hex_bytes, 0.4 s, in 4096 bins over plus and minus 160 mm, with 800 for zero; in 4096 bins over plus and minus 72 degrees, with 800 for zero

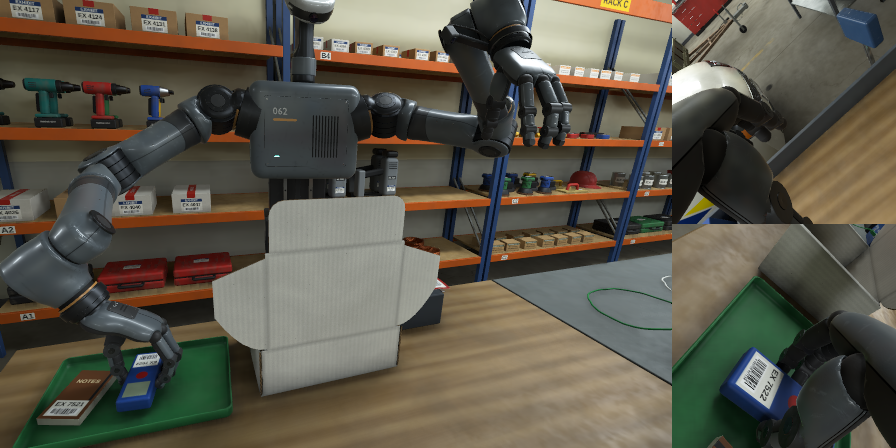R -293 411 492, 2 100 -7, 96 0 28, 41, tips 17 18 124, 26 75 125, 6 75 125, -15 75 121. L 272 21 582, 0 100 0, -21 0 98, 96, tips 17 13 122, 29 -106 123, 6 -107 125, -18 -107 121. Base. Camera 439, 1 29 96, 100 -4 0

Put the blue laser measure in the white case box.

808A135697FF8017EBB98800800800800800800800800800800800800800800800800800800000800800800800800800800800800800800800800800800
